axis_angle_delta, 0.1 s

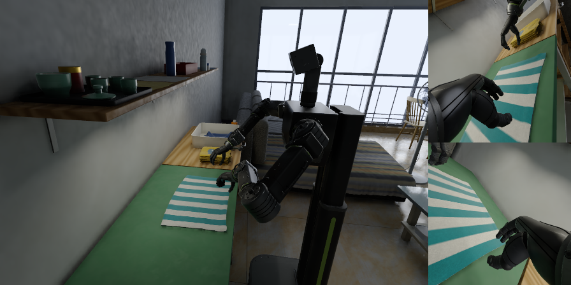R 467 -226 882, 21 14 -97, 81 53 25, 36, tips 13 15 104, 18 64 105, 3 64 105, -11 64 102, -24 66 92. L 380 39 884, 16 -14 -98, -74 64 -21, 37, tips 13 -14 104, 18 -64 105, 3 -64 105, -11 -64 102, -23 -66 92. Base. Camera 288 1062 1500, 14 -93 -35, -99 -16 2

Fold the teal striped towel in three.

right position: 5.4 -0.1 0.5; rotation: -0.21 0.27 0.94 8.0; gripper: 3.7; thumb: 0.0 0.0 0.0; index: 0.0 0.0 0.0; middle: 0.0 0.0 0.0; little: 0.0 0.0 0.0
left position: 0.6 -7.3 0.2; rotation: 0.24 0.26 -0.93 11.8; gripper: 3.7; thumb: 0.0 0.0 0.0; middle: 0.0 0.0 0.0; ring: 0.1 0.0 0.0; little: -0.1 0.0 0.0
base: 0.0 0.0 0.0
